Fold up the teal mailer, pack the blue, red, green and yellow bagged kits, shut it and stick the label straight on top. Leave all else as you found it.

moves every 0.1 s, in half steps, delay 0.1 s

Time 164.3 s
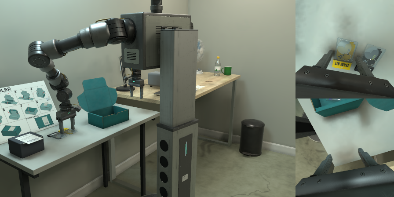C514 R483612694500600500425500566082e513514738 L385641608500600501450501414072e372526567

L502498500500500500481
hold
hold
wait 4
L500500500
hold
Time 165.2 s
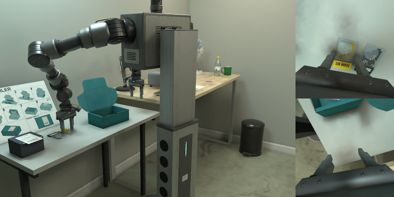C514 R483612694500600500425500566082e513514738 L385641608500600501450501414057e372526567

hold
L500484500500500500504
L500464500
L504442503500496500500e489460492
L517430505500490500500
L546426517498474500500
L577430532498460500500
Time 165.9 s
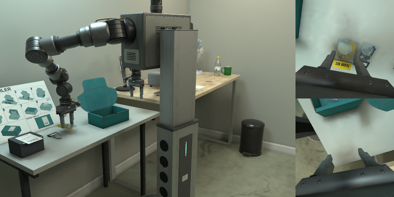C514 R483612694500600500425500566082e513515738 L386631608500600501452501412057e370520565

L600442540498452500500
L607452546500450500500
L608460552500450498500e513502609
L602466561498452498500e520500626
L595474574498450498500e532502637
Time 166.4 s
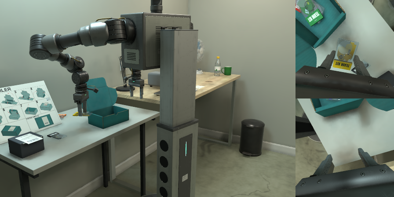C514 R483612694500600500425500566082e513514738 L406618617499600501486501401057e370518580

L591482585498450500500e545506642
L581490594500450500500e555506633
L578496599500450500500
L570518591500450500500
L561542582500452500500
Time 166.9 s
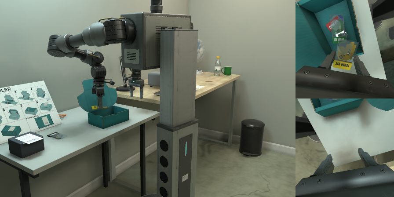C514 R483613694500600500425500566082e513515738 L431613639500600500532500405057e382519614

L539580551500464498500
L516600524502480498500
L502586502
L496552497e511530494
L496522497e504508499
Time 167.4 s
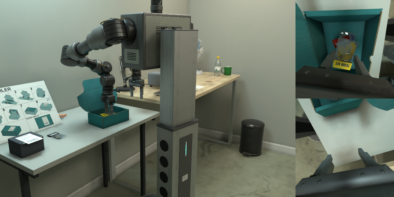C514 R483612694500600500425500566082e513515738 L440631651501600500555500417057e393534623

Le502502500
hold
hold
hold
hold
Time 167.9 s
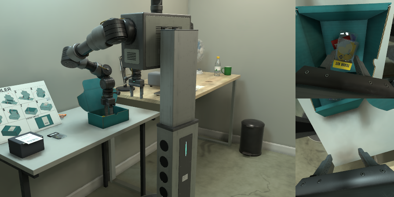C514 R483613694500600500425500566082e513515738 L440633651500600501555500417057e393535622

L500500500500500500515
L500492502
L500450502500502500500
L495404497
L477394471
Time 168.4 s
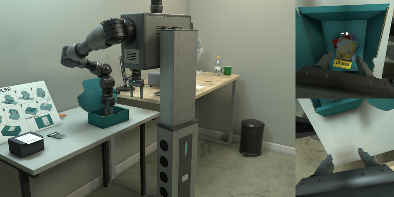C514 R483612694500600500425500566082e513515738 L439630651501600500555500416072e393533623

L455416440e449420461
L433450415e438430431
R493500493 L420474400e434448401
R466502465490500508500 L419490394e436482371
R436504432482502517500 L419490396500498498500e443494348
